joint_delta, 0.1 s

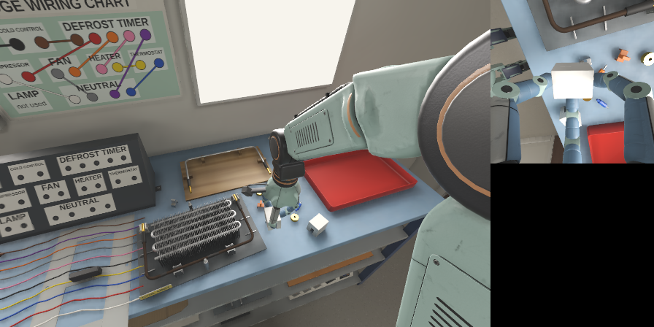R joints 2 4 122 1 43 38, 358 -8 103, 1 1 -100, 76 -65 0, 38, tips 0 -34 146, 30 18 146, -10 6 144. Torso joints 210. Base. Camera 54 185 633, 69 -22 -69, -30 -95 0

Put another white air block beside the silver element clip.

R558493547510462510485t500512496i489486495m506495497 B500500500
